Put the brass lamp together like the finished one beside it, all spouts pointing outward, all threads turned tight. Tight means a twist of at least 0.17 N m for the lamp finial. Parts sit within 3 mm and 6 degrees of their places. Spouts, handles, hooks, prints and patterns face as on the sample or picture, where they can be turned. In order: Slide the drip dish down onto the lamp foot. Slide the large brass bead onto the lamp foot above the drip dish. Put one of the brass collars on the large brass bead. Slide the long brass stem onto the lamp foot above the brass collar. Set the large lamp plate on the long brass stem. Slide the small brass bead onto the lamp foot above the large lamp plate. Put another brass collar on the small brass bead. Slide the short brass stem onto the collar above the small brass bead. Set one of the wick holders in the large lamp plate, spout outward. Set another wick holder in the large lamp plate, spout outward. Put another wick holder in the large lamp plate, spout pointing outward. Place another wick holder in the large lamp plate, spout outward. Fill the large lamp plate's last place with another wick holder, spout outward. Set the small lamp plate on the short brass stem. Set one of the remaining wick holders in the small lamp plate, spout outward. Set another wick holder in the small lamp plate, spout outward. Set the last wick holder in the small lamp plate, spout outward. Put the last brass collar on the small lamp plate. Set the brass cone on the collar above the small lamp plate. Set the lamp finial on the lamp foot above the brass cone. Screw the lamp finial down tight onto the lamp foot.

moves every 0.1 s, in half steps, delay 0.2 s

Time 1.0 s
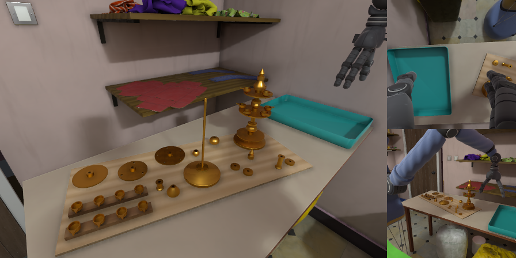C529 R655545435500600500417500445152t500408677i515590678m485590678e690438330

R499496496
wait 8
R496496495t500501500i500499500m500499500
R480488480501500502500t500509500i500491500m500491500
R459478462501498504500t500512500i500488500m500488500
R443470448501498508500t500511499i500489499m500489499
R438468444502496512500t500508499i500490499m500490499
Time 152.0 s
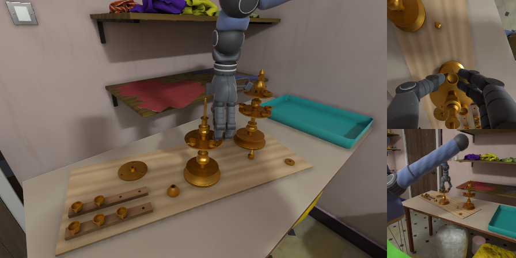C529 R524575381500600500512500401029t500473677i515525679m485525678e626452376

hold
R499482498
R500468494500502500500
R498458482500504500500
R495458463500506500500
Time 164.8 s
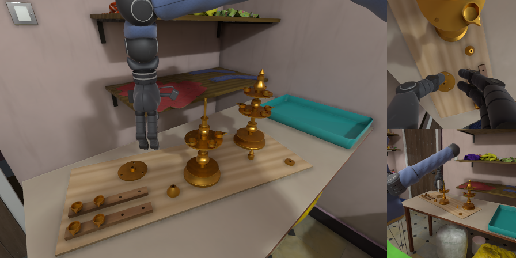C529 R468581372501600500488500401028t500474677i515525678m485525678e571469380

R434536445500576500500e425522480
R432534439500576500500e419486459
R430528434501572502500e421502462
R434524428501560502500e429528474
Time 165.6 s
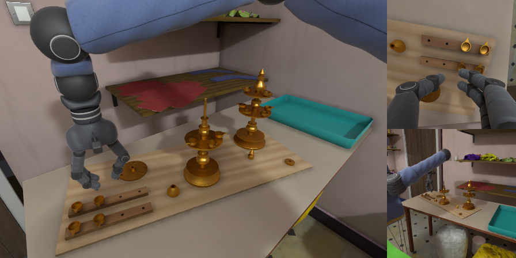C529 R440596347501600500410500457028t500474677i515525678m485525678e540479370

R497508491
hold
R499498498
hold
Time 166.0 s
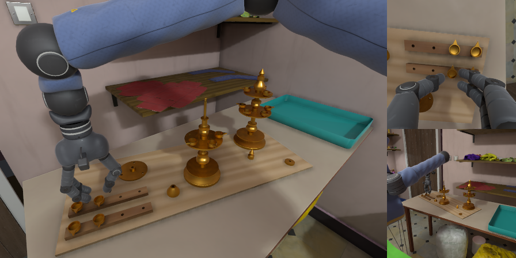C529 R438601344500600500409500458028t500474677i515525678m485525678e538481370

R499516498500504500500
R501534497500506500500
R501536497
R499526498500502500500
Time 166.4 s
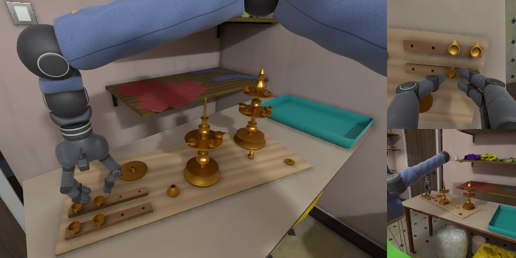C529 R438604344500600500409500459028t500474677i515525678m485525678e537484371

R499514498
hold
Rt500499500
hold
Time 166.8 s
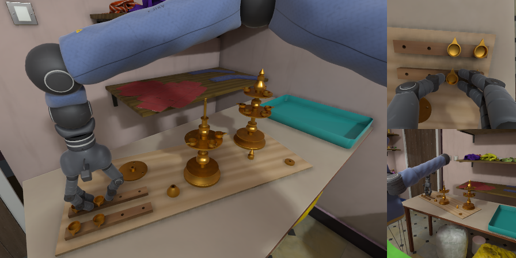C529 R438609344500600499408500461028t500474677i515525678m485525678e537487371

Rt500503500i500496500m500497500
Rt500505500i500495500m500495500
Ri500495500m500495500
Rt500505500i500494500m500495500
Rt500501500i500494500m500495500
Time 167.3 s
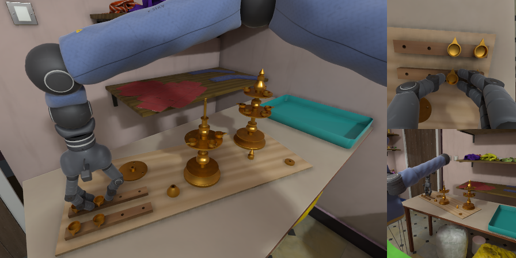C529 R438609344500600499408500461021t500477677i515521678m485521678e537487371

Ri500499499m500499499
Rt500505498i500498498m500498498
Rt500507497i500497498m500497498
hold
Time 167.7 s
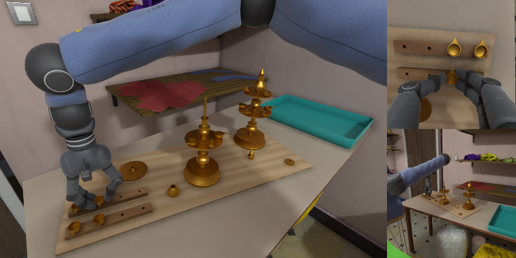C529 R438609344500600499408500461020t500477677i515519678m485519678e537487371

R499488496t500505498e499492496
R499476496t500505499
R501470497
R501472497
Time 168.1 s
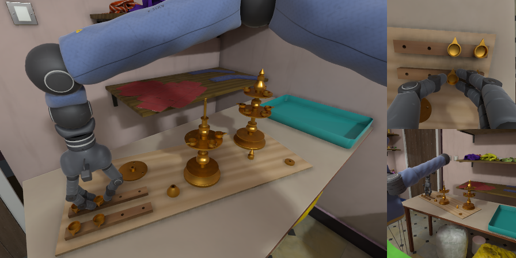C529 R438607344500600499408500461018t500478676i515519678m485519678e537485371

R499480498
R499490498
hold
hold
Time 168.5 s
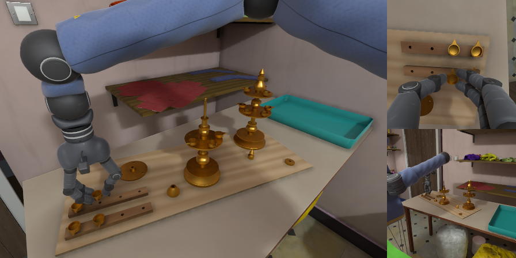C529 R438603344500600499408500461018t500478676i515519678m485519678e538483371

R510474503502488499500
R521452512502474499500
R538448523500450500500e542450504
R551458531500428500500
